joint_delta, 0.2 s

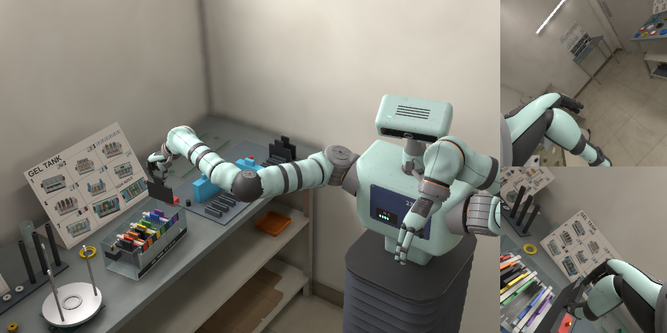R joints 96 37 98 85 -60 -70 -4, 337 -739 1110, 1 -8 -100, 13 -99 8, 19, tips 13 17 105, 12 60 105, 5 38 53. L joints 136 73 -81 96 138 -112 90, 454 188 1352, 0 0 -100, -100 0 0, 81, tips 13 10 103, 18 -89 104, 3 -90 105. Torso joints 264. Base. Camera 1420 576 2203, -64 -55 -54, -62 78 -4

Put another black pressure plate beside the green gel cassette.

R489499497417469511584484t501512498i501489497m500500500 L500500500500501500500500 B500500500
